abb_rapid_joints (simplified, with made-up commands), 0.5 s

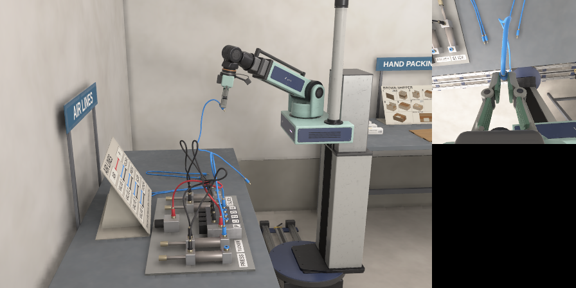R joints -29 114 21 21 -5 -106 31, 486 223 1191, 16 -1 -99, -6 -100 0, 11. Torso joints 718. Base. Camera 632 2211 1591, -5 -96 -28, -100 6 -1
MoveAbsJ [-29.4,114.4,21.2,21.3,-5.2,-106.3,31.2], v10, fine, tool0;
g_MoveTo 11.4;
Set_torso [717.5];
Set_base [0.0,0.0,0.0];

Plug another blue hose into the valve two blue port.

MoveAbsJ [-31.5,127.8,33.4,33.4,-12.1,-107.9,25.5], v300, fine, tool0;
g_MoveTo 0.0;
Set_base [0.0,-0.1,0.0];
